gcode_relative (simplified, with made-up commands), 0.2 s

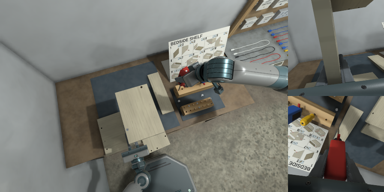R 652 -196 1178, 43 8 -90, -26 96 -4, 42. L 527 132 1042, 100 0 -3, -1 -100 -2, 18. Base. Camera 394 89 1810, 33 -11 -94, -32 -95 0

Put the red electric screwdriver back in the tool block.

T1 G91 G1 X14.5 Y-36.0 Z-32.1 A1.4 B-1.0 C-7.0 S31.6
T2 G91 G1 X4.4 Y-1.0 Z14.4 A7.3 B0.2 C-0.6 S0.0
